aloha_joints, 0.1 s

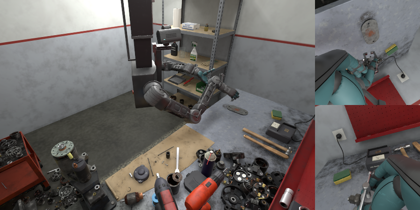R joints 49 4 -40 84 -17 -88 118, 723 -69 1084, 71 29 -64, 37 -93 0, 18, tips 16 29 124, 21 59 125, 4 65 125, -12 58 120. L joints 64 49 -63 126 32 -46 -132, 571 35 1209, 74 -58 35, -27 22 94, 96, tips 15 12 123, 21 -106 124, 4 -106 125, -13 -107 122. Torso joints 374. Base. Camera -56 -1116 1768, 11 82 -56, 99 -14 -2
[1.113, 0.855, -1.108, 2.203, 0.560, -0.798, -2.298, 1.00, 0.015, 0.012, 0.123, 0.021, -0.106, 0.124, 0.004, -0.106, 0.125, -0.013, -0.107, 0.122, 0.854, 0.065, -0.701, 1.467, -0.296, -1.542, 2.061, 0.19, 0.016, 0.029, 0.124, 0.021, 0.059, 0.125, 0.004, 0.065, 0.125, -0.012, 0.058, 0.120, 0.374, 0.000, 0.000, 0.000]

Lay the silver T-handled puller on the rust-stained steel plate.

[1.114, 0.855, -1.108, 2.201, 0.561, -0.797, -2.300, 1.00, 0.015, 0.012, 0.123, 0.021, -0.106, 0.124, 0.004, -0.106, 0.125, -0.013, -0.107, 0.122, 0.856, 0.064, -0.699, 1.465, -0.294, -1.541, 2.060, 0.03, 0.017, 0.048, 0.118, 0.020, 0.051, 0.122, 0.005, 0.055, 0.122, -0.012, 0.056, 0.120, 0.374, 0.007, -0.011, 0.045]
